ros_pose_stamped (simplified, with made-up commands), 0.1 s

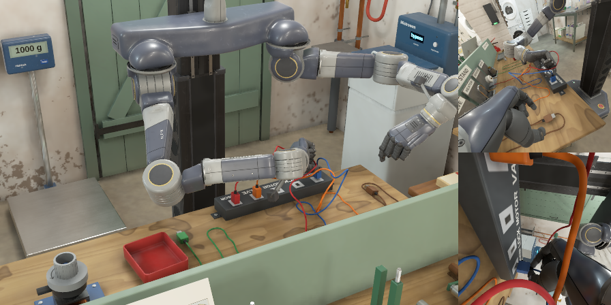R 339 155 77, -3 86 -51, -100 1 7, 0, tips 15 38 122, 17 58 123, 6 43 73, -10 41 63, -21 39 57. L 453 315 126, -32 -1 -95, 1 100 -1, 25, tips 15 -19 124, 15 -74 126, 6 -44 74, -10 -40 66, -21 -39 59. Base. Camera 1516 -717 900, -78 40 -48, 46 89 0
right_pose: {position: {x: 0.3394, y: 0.1554, z: 0.0769}, orientation: {x: -0.599, y: 0.631, z: 0.369, w: 0.328}}
right_gripper: {position: 0.0000}
right_thumb: {thumb_x: 0.0153, thumb_y: 0.0378, thumb_z: 0.1218}
right_index: {index_x: 0.0169, index_y: 0.0584, index_z: 0.1228}
right_middle: {middle_x: 0.0065, middle_y: 0.0432, middle_z: 0.0729}
right_ring: {ring_x: -0.0099, ring_y: 0.0407, ring_z: 0.0627}
right_little: {little_x: -0.0211, little_y: 0.0390, little_z: 0.0575}
left_pose: {position: {x: 0.4533, y: 0.3145, z: 0.1260}, orientation: {x: -0.005, y: -0.987, z: 0.004, w: 0.163}}
left_gripper: {position: 0.0248}
left_thumb: {thumb_x: 0.0151, thumb_y: -0.0192, thumb_z: 0.1244}
left_index: {index_x: 0.0151, index_y: -0.0744, index_z: 0.1258}
left_middle: {middle_x: 0.0064, middle_y: -0.0436, middle_z: 0.0741}
left_ring: {ring_x: -0.0098, ring_y: -0.0399, ring_z: 0.0659}
left_little: {little_x: -0.0210, little_y: -0.0395, little_z: 0.0592}
base: {forward: 0.0000, left: 0.0000, turn_left: 0.000}

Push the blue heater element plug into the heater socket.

right_pose: {position: {x: 0.3403, y: 0.1563, z: 0.0819}, orientation: {x: -0.601, y: 0.629, z: 0.369, w: 0.328}}
right_thumb: {thumb_x: 0.0189, thumb_y: 0.0658, thumb_z: 0.1078}
right_index: {index_x: 0.0210, index_y: 0.0319, index_z: 0.1093}
right_middle: {middle_x: 0.0065, middle_y: 0.0434, middle_z: 0.0706}
right_ring: {ring_x: -0.0099, ring_y: 0.0407, ring_z: 0.0598}
right_little: {little_x: -0.0203, little_y: 0.0400, little_z: 0.0549}
left_pose: {position: {x: 0.4532, y: 0.3144, z: 0.1261}, orientation: {x: -0.005, y: -0.987, z: 0.004, w: 0.162}}
left_gripper: {position: 0.0250}
left_thumb: {thumb_x: 0.0149, thumb_y: -0.0192, thumb_z: 0.1244}
left_index: {index_x: 0.0150, index_y: -0.0742, index_z: 0.1258}
left_middle: {middle_x: 0.0064, middle_y: -0.0437, middle_z: 0.0737}
left_ring: {ring_x: -0.0098, ring_y: -0.0398, ring_z: 0.0658}
left_little: {little_x: -0.0215, little_y: -0.0395, little_z: 0.0586}
